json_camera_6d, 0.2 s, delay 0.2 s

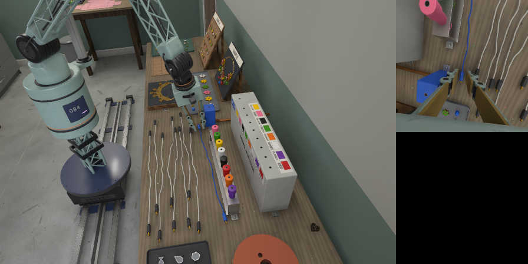R 1 -36 1272, 23 69 69, -96 29 3, 27. Camera 844, -7 -75 -66
{"arm": {"position": [0.001, -0.036, 1.272], "rotation": [0.179, 0.665, -0.725, -0.958, 0.287, 0.027], "gripper": 0.027}}

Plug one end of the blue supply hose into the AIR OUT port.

{"arm": {"position": [0.001, -0.035, 1.272], "rotation": [0.179, 0.664, -0.726, -0.958, 0.287, 0.027], "gripper": 0.000}}
